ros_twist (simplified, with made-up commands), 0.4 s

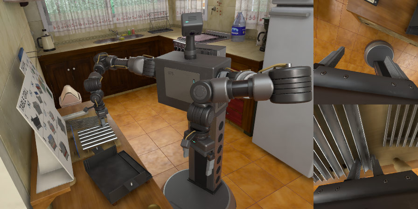R 334 -495 40, 1 0 -100, -36 -93 0, 28. L 423 278 204, 5 -4 -100, -23 -97 3, 110. Base. Camera 966 627 785, -64 -62 -45, -67 74 -8

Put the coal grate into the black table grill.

right_twist: {linear: {x: -0.049, y: 0.017, z: 0.000}, angular: {x: 0.01, y: 0.00, z: 0.00}}
right_gripper: {position: 0.028}
left_twist: {linear: {x: 0.000, y: 0.000, z: 0.000}, angular: {x: 0.00, y: 0.00, z: 0.00}}
left_gripper: {position: 0.110}
cmd_vel: {linear: {x: 0.000, y: 0.000}, angular: {z: 0.000}}
